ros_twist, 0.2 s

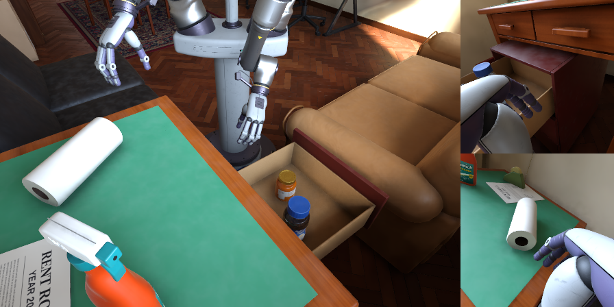R 538 -220 882, 12 18 -98, 85 -53 1, 93, tips 16 -4 137, 28 106 138, 5 107 138, -17 107 134. L 444 84 603, 10 -41 -91, -97 -23 -1, 72, tips 17 -7 136, 27 -95 138, 6 -96 138, -16 -96 134. Camera 1211 156 1255, -70 -11 -70, -12 99 -3

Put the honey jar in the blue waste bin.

finished: true
